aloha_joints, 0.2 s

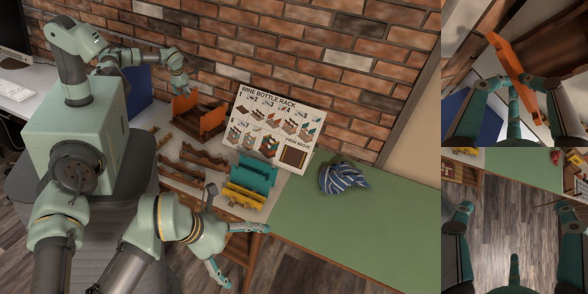R joints 53 82 -25 141 112 -92 137, 408 -306 397, 61 26 -75, 56 -81 18, 142, tips 0 -82 147, 71 41 147, -71 41 147. L joints 121 112 -125 89 -133 80 -84, 249 739 145, 20 23 -95, 72 -69 -1, 6, tips 0 16 146, 6 -6 143, -6 -6 143. Torso joints 498. Base. Camera 323 -710 1020, 7 76 -64, 100 -4 6
[2.104, 1.958, -2.185, 1.547, -2.325, 1.400, -1.459, 0.04, 0.000, 0.016, 0.146, 0.006, -0.006, 0.143, -0.006, -0.006, 0.143, 0.920, 1.423, -0.437, 2.461, 1.962, -1.605, 2.388, 1.00, 0.000, -0.082, 0.147, 0.071, 0.041, 0.147, -0.071, 0.041, 0.147, 0.498, 0.000, 0.000, 0.000]

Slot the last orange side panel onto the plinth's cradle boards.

[2.114, 1.957, -2.213, 1.541, -2.320, 1.376, -1.446, 0.10, 0.000, -0.015, 0.124, -0.001, 0.014, 0.133, 0.001, 0.016, 0.133, 0.920, 1.424, -0.436, 2.461, 1.962, -1.604, 2.388, 1.00, 0.000, -0.082, 0.147, 0.071, 0.041, 0.147, -0.071, 0.041, 0.147, 0.498, 0.000, 0.000, 0.000]
